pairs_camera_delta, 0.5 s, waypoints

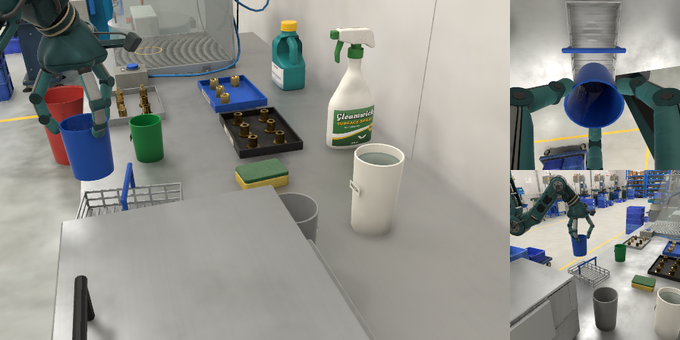R -268 -77 774, 5 88 47, -37 46 -81, 67, tips 0 -38 152, 32 19 152, -44 25 152. Camera 510, -2 -87 -49

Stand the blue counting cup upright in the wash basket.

position x=+5 y=+45 z=+24 rotation rx=-0.2 ry=+0.5 rz=-0.5 grip=-15 thumb thumb_x=+0 thumb_y=+11 thumb_z=-3 index index_x=-8 index_y=-6 index_z=-2 middle middle_x=+12 middle_y=-14 middle_z=-3
